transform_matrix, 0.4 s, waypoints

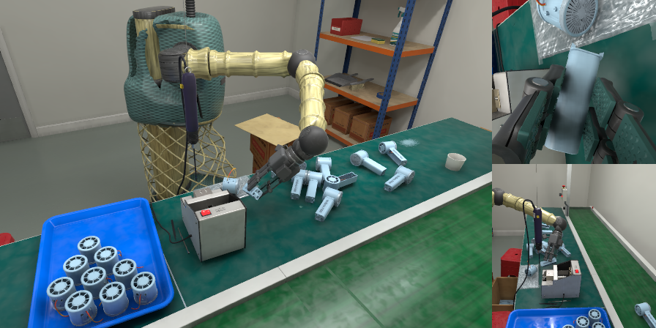R 538 -638 84, -66 -20 -73, 72 14 -69, 28. Camera 721 -1447 672, -22 82 -52, 96 28 2
matrix: -0.236 0.715 -0.658 0.538 0.970 0.138 -0.198 -0.638 -0.051 -0.685 -0.727 0.084; gripper: 0.028

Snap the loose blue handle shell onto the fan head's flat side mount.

matrix: -0.025 0.696 -0.717 0.533 0.964 -0.173 -0.201 -0.638 -0.264 -0.697 -0.667 0.090; gripper: 0.015
